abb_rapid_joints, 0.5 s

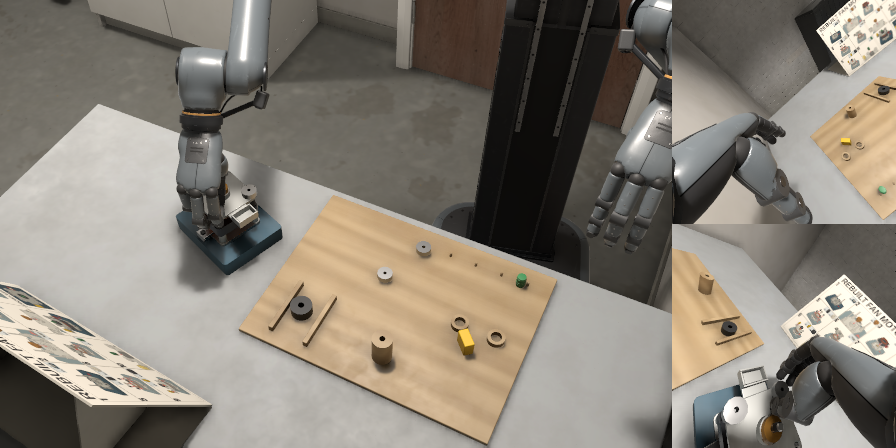R joints -18 76 -9 101 66 -32 8, 472 -520 117, -1 0 -100, 100 7 -1, 26, tips 16 25 123, 25 68 125, 6 68 124, -13 40 67. L joints 24 8 -24 123 10 -103 17, 522 61 316, 0 0 -100, -93 36 0, 96, tips 17 13 122, 29 -106 123, 6 -107 125, -18 -107 121. Torso joints 775. Base. Camera 1204 -129 1038, -62 -16 -77, -22 98 -3
T_ROB_R: MoveAbsJ [-17.5,76.1,-8.6,101.4,66.1,-31.8,7.9], vmax, fine, tool0;
T_ROB_R: g_MoveTo 26.0;
T_ROB_R: Set_thumb [16.4,25.3,123.4];
T_ROB_R: Set_index [25.4,67.6,124.7];
T_ROB_R: Set_middle [5.6,68.0,124.3];
T_ROB_R: Set_ring [-13.1,40.3,66.7];
T_ROB_L: MoveAbsJ [23.5,7.7,-24.5,123.4,10.3,-103.1,17.4], vmax, fine, tool0;
T_ROB_L: g_MoveTo 96.0;
T_ROB_L: Set_thumb [16.9,12.6,122.0];
T_ROB_L: Set_index [29.1,-106.0,123.5];
T_ROB_L: Set_middle [5.6,-106.9,124.6];
T_ROB_L: Set_ring [-18.0,-107.0,121.0];
Set_torso [774.7];
Set_base [0.0,0.0,0.0];

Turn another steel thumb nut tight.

T_ROB_R: MoveAbsJ [-4.6,73.3,-7.9,85.8,105.0,-52.1,-56.0], vmax, fine, tool0;
T_ROB_R: g_MoveTo 17.2;
T_ROB_R: Set_thumb [16.4,30.3,123.4];
T_ROB_R: Set_index [25.4,62.6,124.7];
T_ROB_R: Set_middle [5.6,64.0,124.3];
T_ROB_R: Set_ring [-13.2,40.1,66.5];
T_ROB_L: MoveAbsJ [23.5,7.7,-24.4,123.3,10.3,-103.0,17.4], vmax, fine, tool0;
